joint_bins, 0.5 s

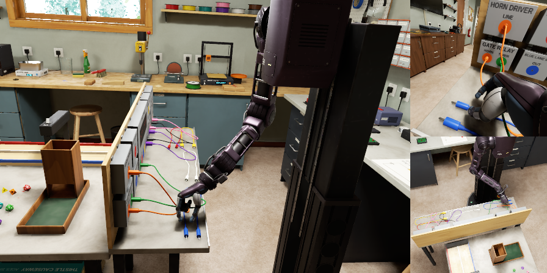R joints -6 12 -50 82 -36 -27 91, 327 61 38, 10 49 -86, 99 -6 9, 11, tips 13 22 104, 13 56 106, 6 36 62, -8 34 55, -18 33 50. Torso joints 872. Base. Camera 360 808 611, -9 -92 -38, -100 8 6

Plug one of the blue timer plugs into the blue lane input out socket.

127 110 136 104 108 140 135 35 128 128 128 128 128 128 128 128 128 128 128 128 128 128 128 128 128 128 128
